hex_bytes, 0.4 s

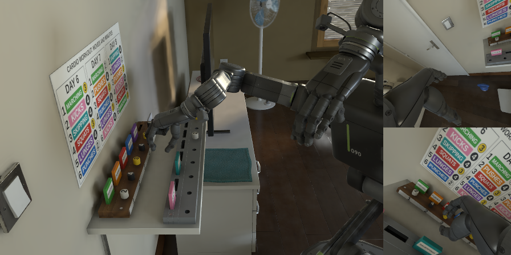R -129 535 913, -29 96 1, -96 -29 -1, 27, tips 15 26 125, 23 68 125, 6 67 126, -10 40 66, -22 39 60. L 224 322 596, 0 100 0, 85 0 52, 96, tips 15 12 123, 21 -106 124, 4 -106 125, -13 -107 122, -28 -104 102. Base. Camera 1501, -3 46 89, 100 7 0

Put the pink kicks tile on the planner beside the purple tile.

C7D6FC79F79B7DE87BB938008008008008008008008008008008008008008008007FC801800800800800000800800800800800800800800800800800800800800800800800800
